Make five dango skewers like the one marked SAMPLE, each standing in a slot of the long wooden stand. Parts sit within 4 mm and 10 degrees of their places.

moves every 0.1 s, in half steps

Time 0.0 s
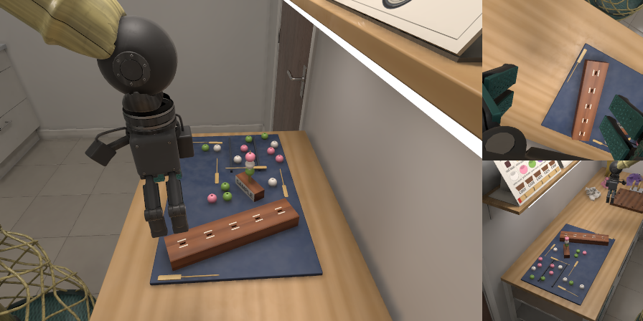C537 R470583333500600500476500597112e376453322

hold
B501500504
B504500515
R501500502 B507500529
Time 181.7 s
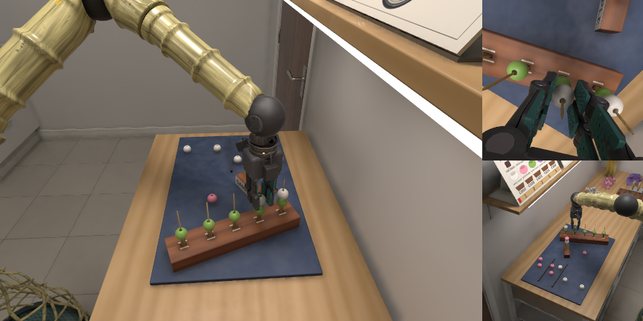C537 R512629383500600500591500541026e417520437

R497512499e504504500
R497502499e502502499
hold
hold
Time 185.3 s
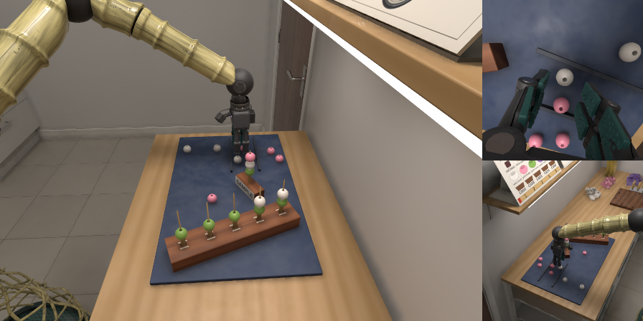C537 R498641462500600499485501599046e394524454

R498528501502498499500e511512504
R498516501
R498506501
hold
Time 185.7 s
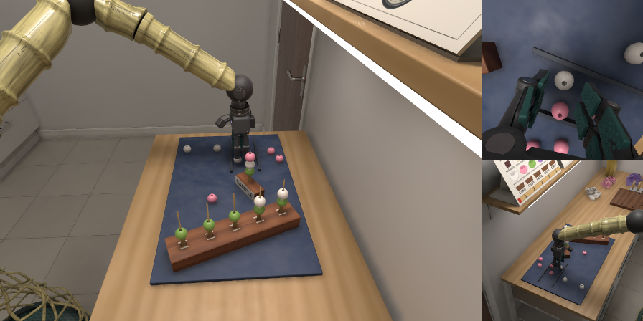C537 R498645462500600500485500599046e395526454

hold
R500508500
R502518499
R502530499
R502536499
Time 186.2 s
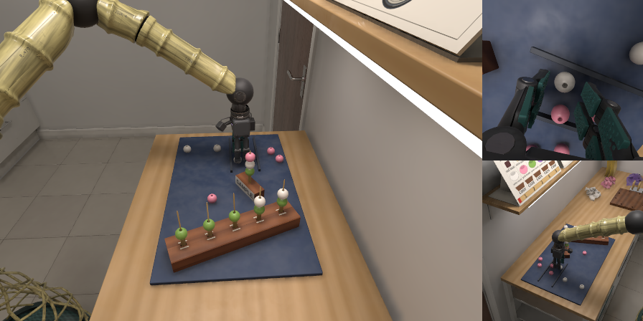C537 R499649462500600500485500599046e397528455

R499528498
R500514500500500500500
R498504501
hold
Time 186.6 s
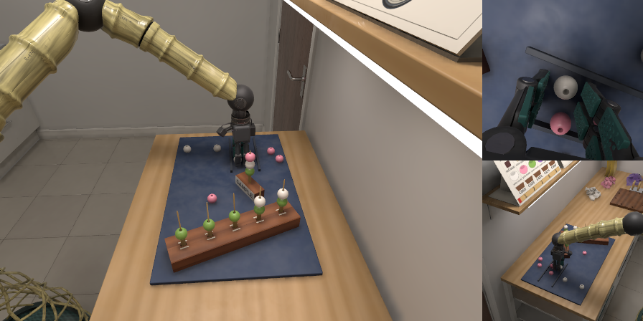C537 R499653462500600500485500599046e399530455

R497500499500500500475
hold
hold
hold
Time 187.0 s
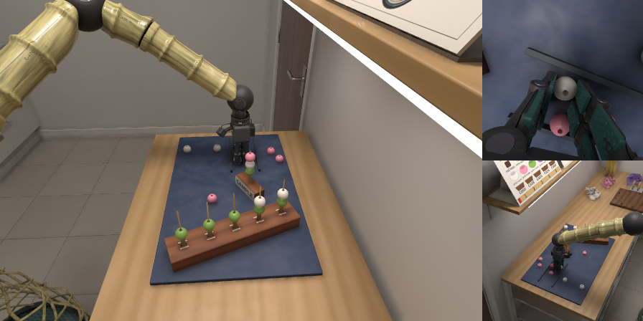C537 R499654462500600500485500599027e399530455

hold
R500498500500500500493
hold
hold
hold
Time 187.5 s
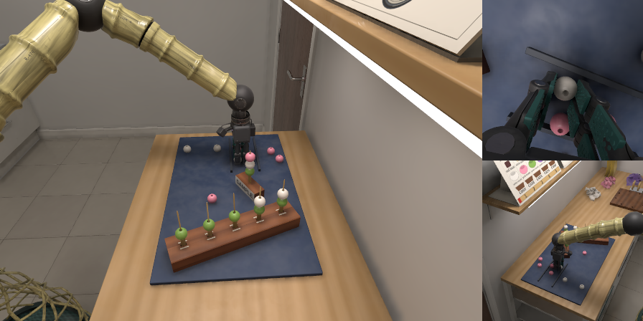C537 R499654462500600500485500599027e399530455

R498484501
R497466499e488488499
R497438495500506500500e478476495
R498414487500512500500e475464490
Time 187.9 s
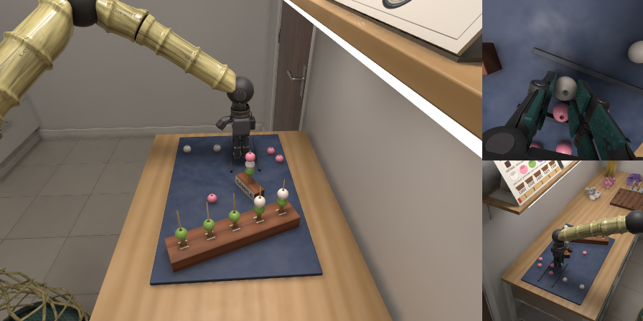C537 R499644462500600500488500599027e396527454

R499400476500522500500e472456487
R498398463500532500500e471458485
R498404450498536501500e474460484
R499408438498538501500e478462482
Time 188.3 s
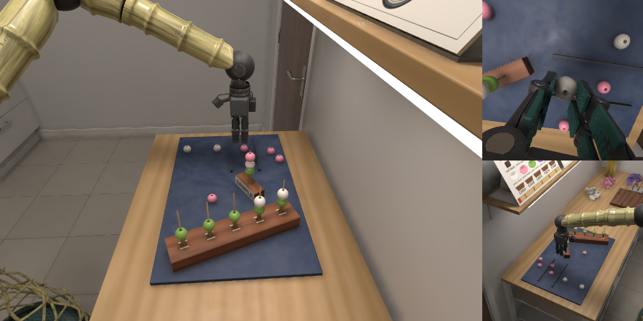C537 R499623453500600500511500599027e389517451

R499418425501538502500e482464482
R497428415501536502500
R498438408498536501500
R498446403498538501500e498478481
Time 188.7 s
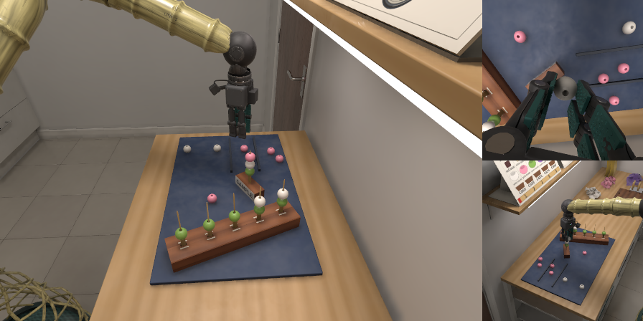C537 R498608434500600500538500592027e386509446

R498456399498538501500e503482483
R498464394498538501500e509484482
R499470392498538501500e515484480
R498476390498536501500e519488480
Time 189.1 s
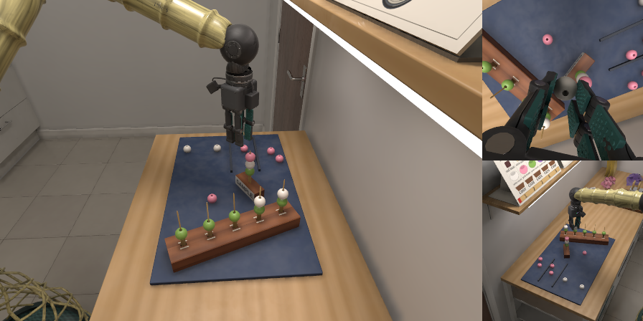C537 R498600411500600501563500578027e388504441

R498484390498536501500e524492482
R498490394498536501500e529496482
R498498401497532499500e532498482
R498502410499528498500e530500483
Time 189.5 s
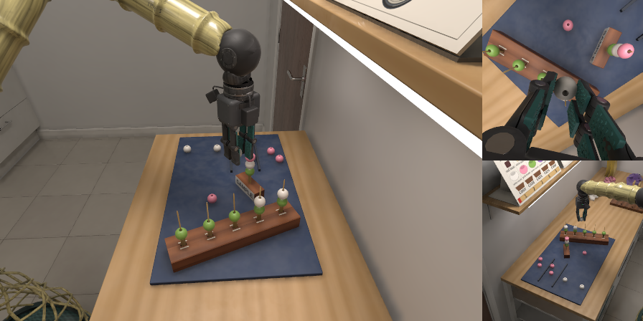C537 R498598389500600500580500560027e394503437

R497506421500524500500e532502482
R498512432498516501500e532502482
R500516445498510501500e526500485
R498518459e523500487
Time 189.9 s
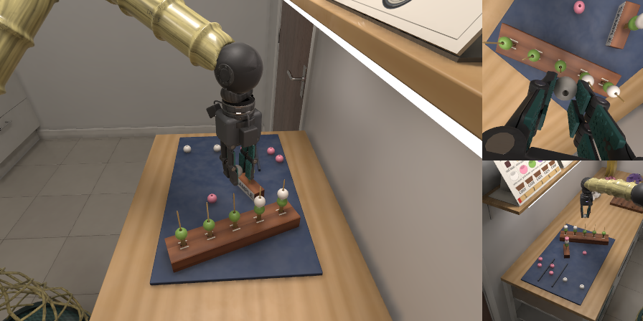C537 R498601375499600500587500550027e400502433

R497516475e514502493
R498512487499500498500
hold
hold
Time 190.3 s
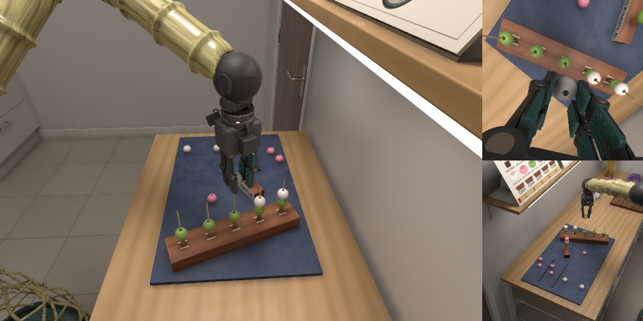C537 R498604372500600500587500550027e403503432

hold
R496506506
R493516512
R491528513
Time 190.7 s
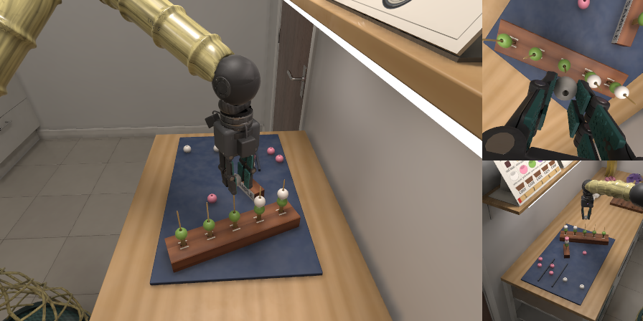C537 R497605373500600500587500550027e402503432

R493536512
R495536507
R496530502e511514508
R498524501e510512506
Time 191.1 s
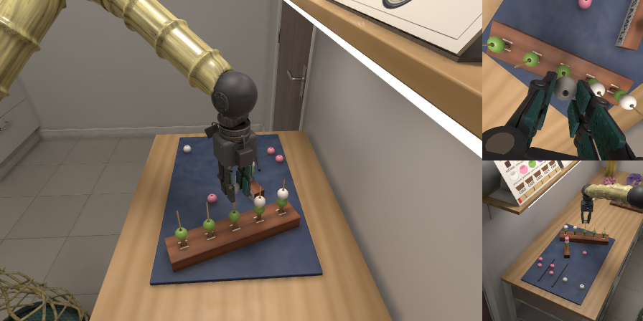C537 R496614375500600500587500550027e404506434

R500522500
R500530496
R502542490
R503552492
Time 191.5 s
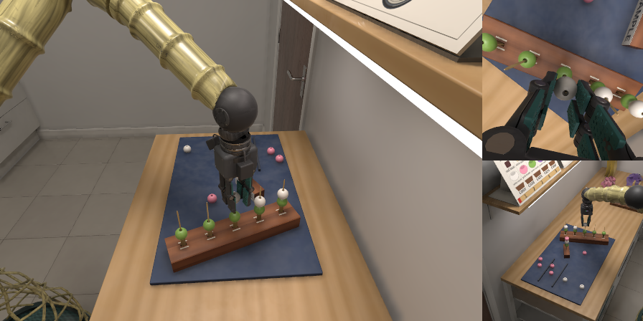C537 R497622374500600500587500550027e408508433

R502554495e527522500
R499542498
R497526499
R497510499
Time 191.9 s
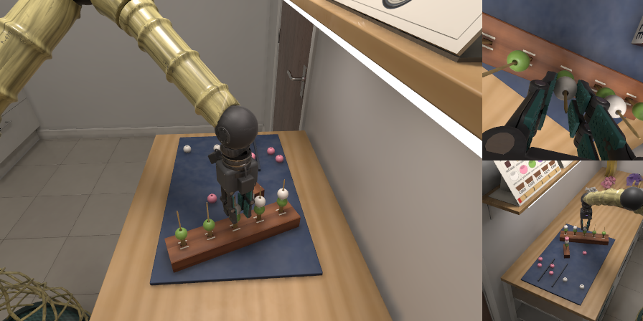C537 R497630374500600500587500550027e412511433

hold
hold
hold
R498498501500500500517
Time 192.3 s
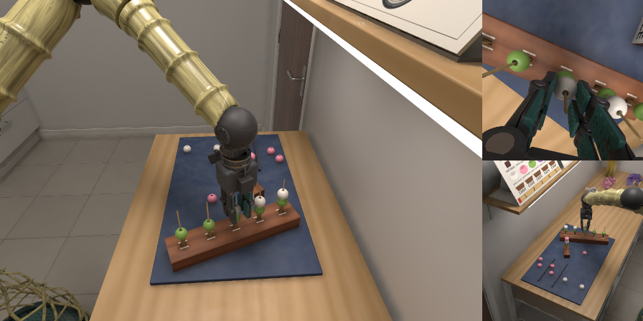C537 R497630374500600500587500550027e412511433

hold
hold
R500500500
R500492500
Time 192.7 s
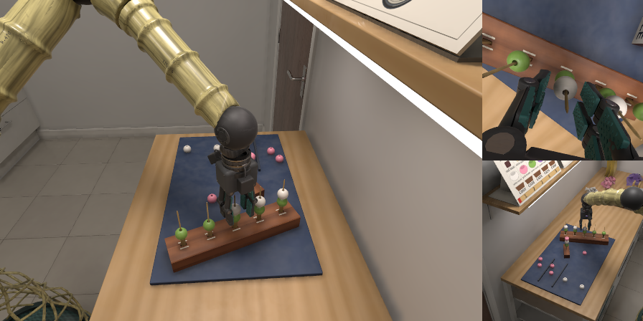C537 R497630374500600500587500550044e412511433

R500478500
R498454501
R497428499e470480503
R495422509500502500500
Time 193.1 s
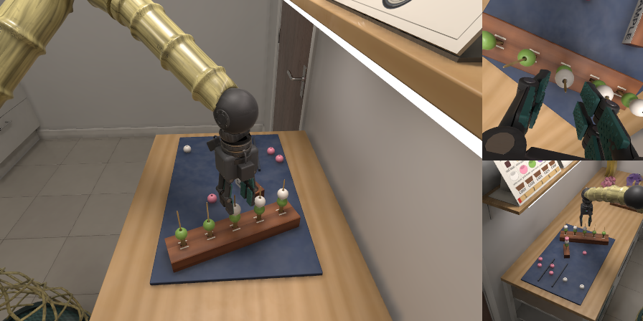C537 R497620374500600500587500550044e408508433

R492438530
R489460559500504500500
R484480586500508500500e446516549
R479496604500510500500e443528557
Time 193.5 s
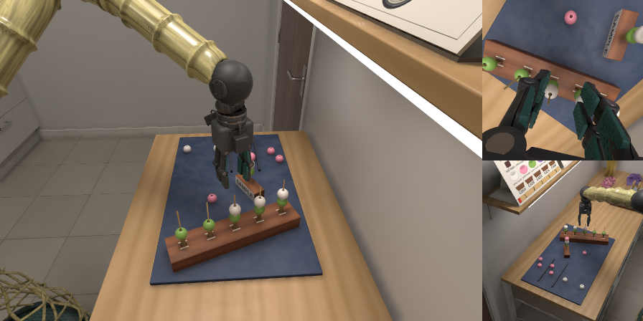C537 R494611388500600500589500546044e397507439

R478510611500510500500e444532554
R479518608500512500500e447534550
R478522606501512502500e450536549
R479524608501510502500e453536545
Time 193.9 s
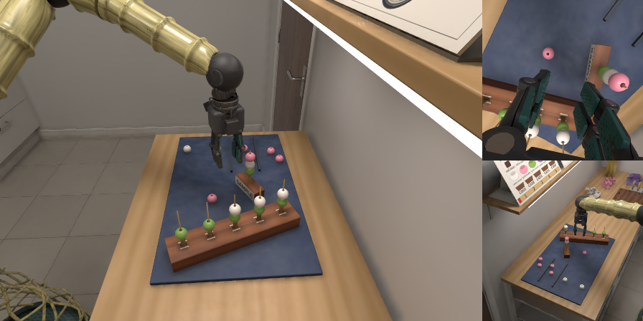C537 R489615412500600499592501538044e385515451

R478528606500510500500e455536540
R478532606502512499500e456538537
R479532604502512499500e459540535
R479534604502510499505e463540534
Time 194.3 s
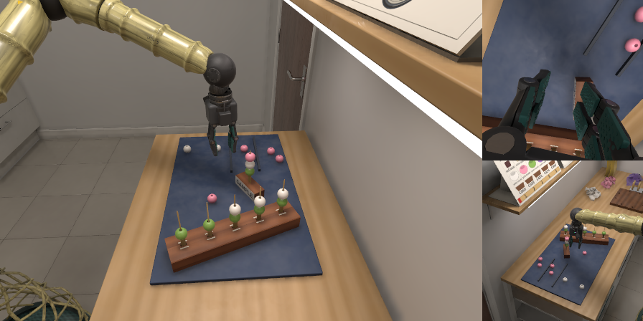C537 R485622435500600499595500530044e375524460

R479536604502510499500e464540531
R479540604503510501500e467542529
R481542603502512499497e471544527
R480542601502512499500e474542524
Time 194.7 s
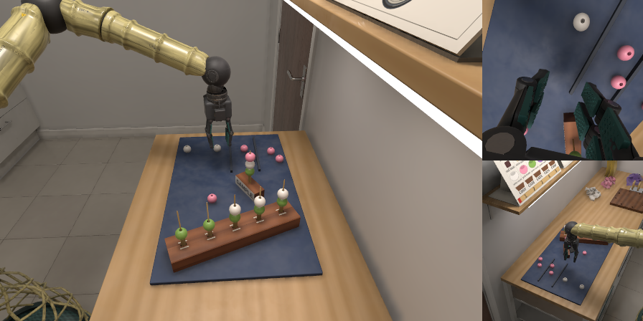C537 R480631458500600499598500522046e368534467

R481542594500510500500e477542522
R481542585502508499500e483540519
R485540574502506499500e487536515
R489536559503504501500e493532512
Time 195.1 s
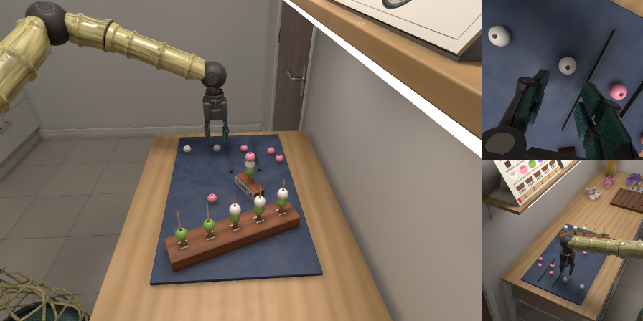C537 R477640475500600499599500516046e363543471

R491530542e500524509
R495524527
R496518515
R498510505
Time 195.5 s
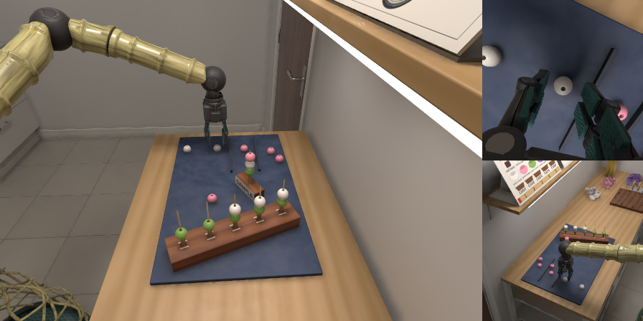C537 R476645481499600500599501516046e363547473

hold
R500500500
hold
hold
R500506500499502498500
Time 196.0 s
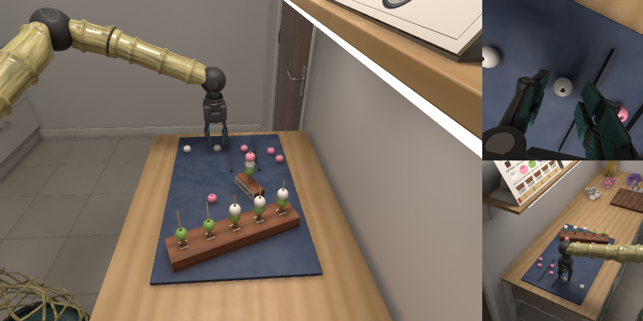C537 R476645481500600500599500516046e363547473

R500516500
R499530498
R499536498
R500528500
